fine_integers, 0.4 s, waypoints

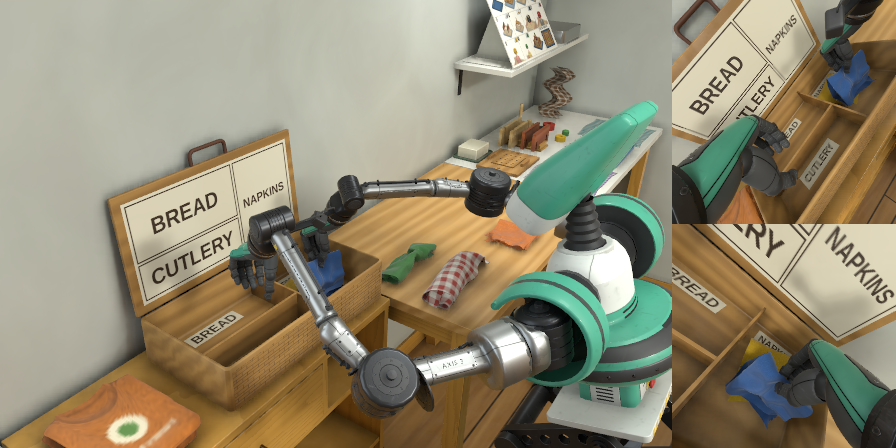R 682 83 904, -9 0 -100, 100 0 -9, 0, tips 14 39 124, 19 54 126, 2 49 126, -12 47 122, -28 48 109. L 610 353 1002, 0 0 -100, -91 42 0, 34, tips 15 -22 124, 21 -71 125, 4 -71 125, -12 -72 121, -27 -74 109. Base. Camera -155 1133 1712, 53 -71 -46, -80 -60 0
68209,8328,90365,-21776,-21689,1037,0,1417,3939,12442,1868,5404,12606,150,4946,12648,-1239,4661,12184,-2790,4845,10940,61023,35342,100184,-16949,26441,8,3418,1507,-2201,12413,2105,-7110,12506,421,-7128,12527,-1216,-7209,12144,-2750,-7356,10893,0,0,0

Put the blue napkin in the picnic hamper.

70133,8414,88443,-22023,-21967,486,0,1886,6937,11013,1957,3569,11795,437,3899,12061,-1237,4653,12183,-2784,4841,10940,61027,35340,100179,-16950,26444,5,3443,1491,-2253,12402,2119,-7005,12520,419,-7122,12530,-1213,-7214,12140,-2834,-7353,10975,2,47,1
